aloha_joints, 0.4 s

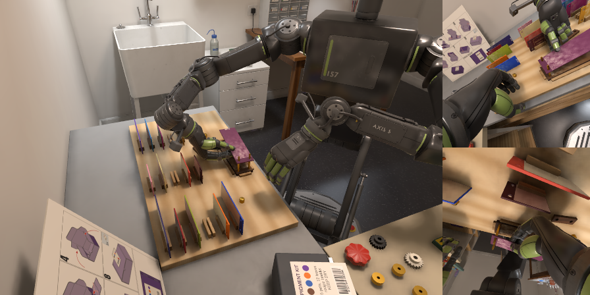R joints 50 53 -51 76 109 -107 84, 394 -258 77, -53 83 -14, -6 -21 -98, 0, tips 14 40 124, 24 53 125, 6 54 125, -10 43 56, -22 42 51. L joints 68 18 -78 107 48 -70 52, 430 -89 88, -9 -11 -99, -80 61 0, 35, tips 15 -22 125, 21 -71 125, 4 -72 126, -12 -73 122, -27 -75 109. Torso joints 387. Base. Camera 1046 66 618, -71 -39 -59, -48 88 0
[1.183, 0.307, -1.355, 1.862, 0.838, -1.230, 0.914, 0.36, 0.015, -0.022, 0.125, 0.021, -0.071, 0.125, 0.004, -0.072, 0.126, -0.012, -0.073, 0.122, -0.027, -0.075, 0.109, 0.872, 0.929, -0.896, 1.331, 1.904, -1.868, 1.470, 0.00, 0.014, 0.040, 0.124, 0.024, 0.053, 0.125, 0.006, 0.054, 0.125, -0.010, 0.043, 0.056, -0.022, 0.042, 0.051, 0.387, 0.000, 0.000, 0.000]

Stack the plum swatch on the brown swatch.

[1.183, 0.307, -1.355, 1.863, 0.838, -1.230, 0.915, 0.37, 0.015, -0.021, 0.125, 0.021, -0.072, 0.126, 0.004, -0.072, 0.126, -0.012, -0.073, 0.122, -0.027, -0.075, 0.109, 0.865, 0.922, -0.907, 1.326, 1.883, -1.859, 1.479, 0.00, 0.016, 0.052, 0.120, 0.022, 0.047, 0.123, 0.005, 0.048, 0.122, -0.010, 0.042, 0.056, -0.021, 0.042, 0.051, 0.387, 0.000, 0.000, 0.000]
